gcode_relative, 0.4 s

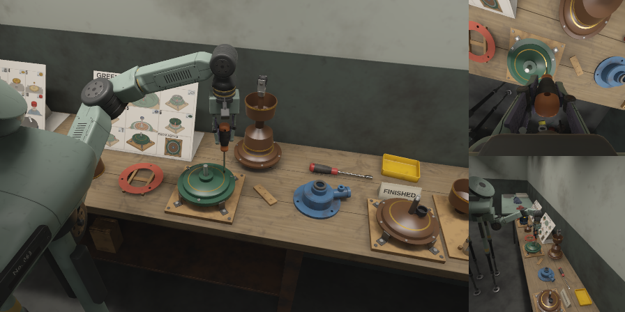R 637 -308 258, 0 1 -100, 27 -96 -1, 31. Base. Camera -224 -529 934, 74 16 -65, 22 -98 1

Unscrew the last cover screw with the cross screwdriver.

G91 G1 X19.2 Y-10.7 Z-0.3 A-0.1 B0.2 C-42.3 S21.3
